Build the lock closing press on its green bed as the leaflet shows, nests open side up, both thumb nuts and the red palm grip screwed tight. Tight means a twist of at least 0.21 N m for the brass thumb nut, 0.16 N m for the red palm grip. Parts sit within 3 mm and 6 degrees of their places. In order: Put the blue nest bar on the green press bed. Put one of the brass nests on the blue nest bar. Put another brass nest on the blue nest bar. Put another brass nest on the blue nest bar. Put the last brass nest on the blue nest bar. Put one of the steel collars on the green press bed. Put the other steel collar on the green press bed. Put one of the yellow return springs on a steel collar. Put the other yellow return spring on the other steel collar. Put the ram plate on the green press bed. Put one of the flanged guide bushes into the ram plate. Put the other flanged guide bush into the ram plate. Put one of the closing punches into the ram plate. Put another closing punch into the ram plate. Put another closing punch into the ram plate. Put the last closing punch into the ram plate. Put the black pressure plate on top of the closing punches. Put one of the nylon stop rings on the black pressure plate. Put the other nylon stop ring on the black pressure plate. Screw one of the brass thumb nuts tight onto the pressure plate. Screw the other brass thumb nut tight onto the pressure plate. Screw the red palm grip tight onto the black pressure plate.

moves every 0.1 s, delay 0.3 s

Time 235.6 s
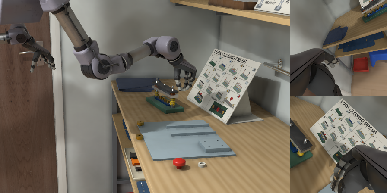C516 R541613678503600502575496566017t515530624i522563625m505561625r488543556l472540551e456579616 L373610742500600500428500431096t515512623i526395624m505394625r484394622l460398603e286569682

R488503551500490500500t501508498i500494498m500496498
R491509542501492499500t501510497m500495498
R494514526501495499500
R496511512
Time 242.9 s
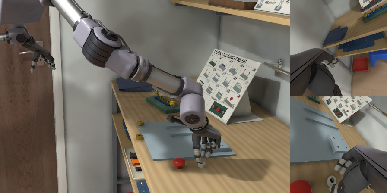C516 R549644561502600503557496582032t515523625i523571625m505570625r489540566l473538559e469551539 L373610742500600500428500431096t515512623i526395624m505394625r484394622l460398603e286568683

R500507500
R500503500i499495500m500495500
Rt500503500i499495500m500495500
Rt500503500i499495500m500495500
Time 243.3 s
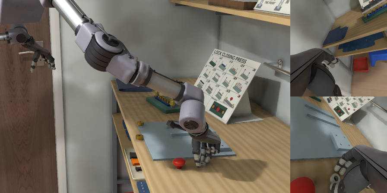C516 R549648562502600503557496582028t515526624i522569625m505569625r489540566l473538559e470555543 L373610742500600500428500431096t515512623i526395624m505394625r484394622l460398603e286569683

Rt500498500m500495500
Rt501502499i500498499m500499499r500500499
Rt501508498i500497499m500498499r500500498l500500499
Rt501514496i500496498m500498498r500500497l500500497
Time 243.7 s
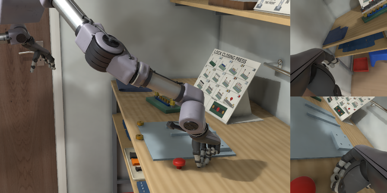C516 R549649562502600503557496582019t515529624i522563626m505563626r489540566l473538559e470556544 L373610742500600500428500431096t515512623i526395624m505394625r484394622l460398603e286568683

Rt501512497r500500497
R500499500i500494498m500495498r500500497
R500490499r500500497l500500498
R500480499r500500497l500500498
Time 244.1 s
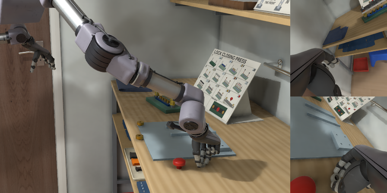C516 R549649562502600503557496582017t515531624i522563625m505563625r489540564l473538557e470555544 L373610742500600500428500431096t515512623i526395624m505394625r484394622l460398603e286568683

R501475499r500500497l500500498
R500477501r500501497l500501498
R500486501
Rr500501498l500501498
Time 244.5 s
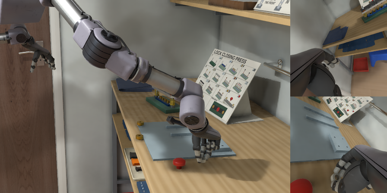C516 R549644561502600503557496582017t515531624i522563625m505562625r489540560l473538555e469552540 L373610742500600500428500431096t515512623i526395624m505394625r484394622l460398603e286568683

hold
hold
R500500500r500501499l500501499 B501500501
B507504508
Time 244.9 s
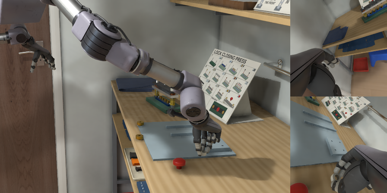C516 R549639562502600503557496582017t515531624i522563625m505562625r488542557l473539553e469546535 L373610742500600500428500431096t515512623i526395624m505394625r484394622l460398603e286568683

B518511520
B531518533
B541525545
B548529552
B551532556
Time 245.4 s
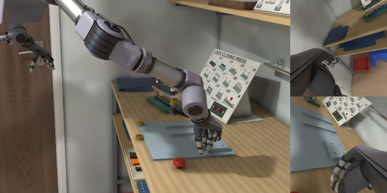C516 R551639568502600503555496583017t515531624i522563625m505562625r488543556l472540551e473546541 L371610745500600500430500429096t515512623i526395624m505394625r484394622l460398603e285569684

B550531555
B546529552
B538523542
B528517531
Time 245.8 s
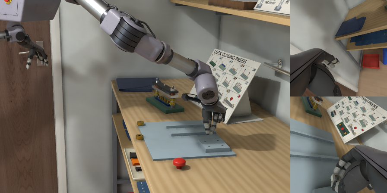C516 R563639618502600504542496590017t515531624i522563625m505562625r488543556l472540551e489546578 L359610766500600500441500419096t515512623i526395624m505394625r484394622l460398603e283568692

B515509517
hold
hold
hold
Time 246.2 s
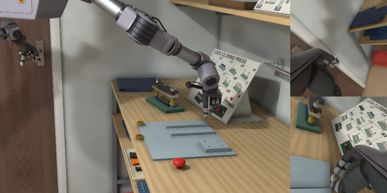C516 R567639663501600504530496595017t515531624i522563625m505562625r488543556l472540551e499546613 L345610783500600500452500412096t515512623i526395624m505394625r484394622l460398603e279568699

hold
hold
hold
R497490506500502500500
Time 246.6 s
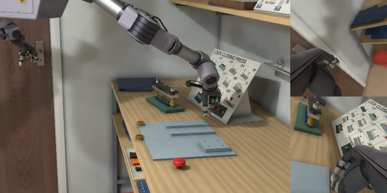C516 R567639665501600504529496596017t515531624i522563625m505562625r488543556l472540551e499546615 L344610783500600500453500412096t515512623i526395624m505394625r484394622l460398603e279568699

R493481513500504500500t500510497
R488478521499506500500
R483479528499508500500
R480480533500508500500
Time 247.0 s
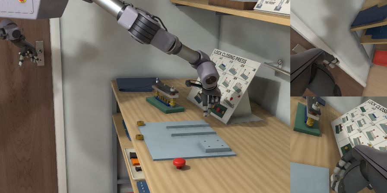C516 R566637666501600504531496595017t515531624i522563625m505562625r488543556l472540551e500544614 L344610783500600500453500412096t515512623i526395624m505394625r484394622l460398603e279568700

R479481535501508500500
R479483534501509500500
R477483537501511500500
R476483540501512500500
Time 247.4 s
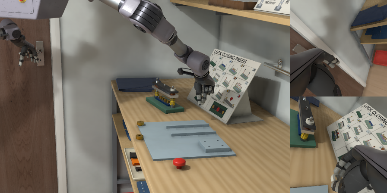C516 R560628677502600502540497592017t514531624i522563625m505563625r488543556l472540551e501534608 L344610783500600500453500412096t515512623i526395624m505394625r484394622l460398603e279568700

R475483544501512499500
R475484544501512499500
R475485544500512499500
R475486544500512500500
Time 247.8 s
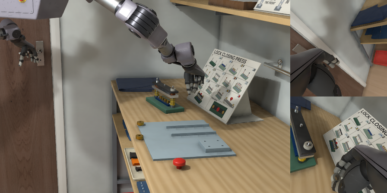C516 R551621693501600503553497585017t514531624i522563625m505563625r488543556l472540551e497541607 L344610783500600500453500412096t515512623i526395624m505394625r484394622l460398603e279569699

R474487545500512500500
R473488545500512500500
R472491545500512500500
R473493545499512500500
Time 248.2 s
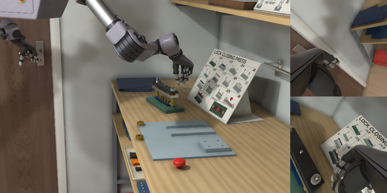C516 R541614712503600503567496574017t514531624i522563625m505563625r488543556l472540551e485565619 L344610783500600500453500412096t515512623i526395624m505394625r484394622l460398603e280569699

R472495546499512500500
R473498545499511500500
R473505544499511500500
R475511542500511499500
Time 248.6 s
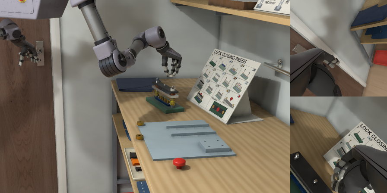C516 R529609731503600503580496560017t514531624i522563625m505563625r488543556l472540551e466585649 L344610783500600500453500412096t515512623i526395624m505394625r484394622l460398603e280569699

R481518530500508499500
R489522517500505499500
R496515506
R499506502500500500500
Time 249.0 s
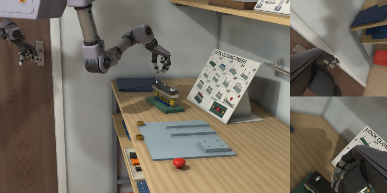C516 R518611750503600502589496546017t514531624i522563625m505563625r488543556l472540551e448587676 L344610783500600500453500412096t515512623i526395624m505394625r484394622l460398603e280569699

R500501500
hold
hold
hold
